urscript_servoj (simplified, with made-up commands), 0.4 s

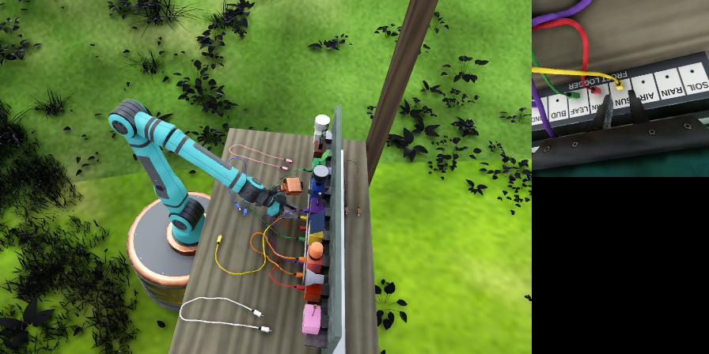R joints 9 -20 136 54 16 -62, 593 -34 894, 82 10 -56, -12 99 0, 28. Base. Camera 662 -924 2198, -14 62 -77, 97 23 2
servoj([0.1588, -0.3527, 2.3656, 0.9439, 0.2840, -1.0792])
rq_move(190)
set_base([0.000, 0.000, 0.0000])

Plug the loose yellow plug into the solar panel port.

servoj([0.3120, -0.4686, 2.3335, 0.7077, 0.6367, -0.9823])
